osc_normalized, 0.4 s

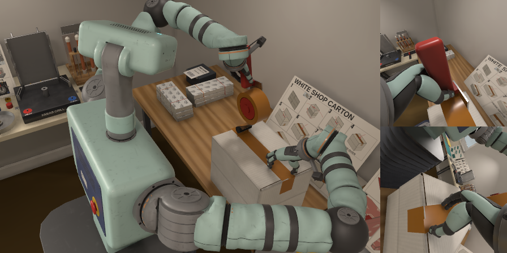R 473 -99 226, 19 17 -97, -58 81 3, 54, tips 13 6 104, 18 73 105, 3 72 105. L 478 118 422, 54 -22 -81, -2 -97 25, 16, tips 15 -25 104, 20 -52 105, 3 -53 104. Base. Camera -132 -599 997, 38 67 -64, 87 -49 0

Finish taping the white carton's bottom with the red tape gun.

[-0.001, 0.002, 0.001, 0.000, 0.000, 0.000, -0.35, 0.000, 0.000, 0.000, 0.000, 0.000, 0.000, 0.000, 0.000, 0.000, 0.002, 0.096, -0.057, 0.000, 0.000, 0.000, 0.98, 0.000, 0.000, 0.000, 0.000, 0.000, 0.000, 0.000, 0.000, 0.000, 0.000, 0.000, 0.000]
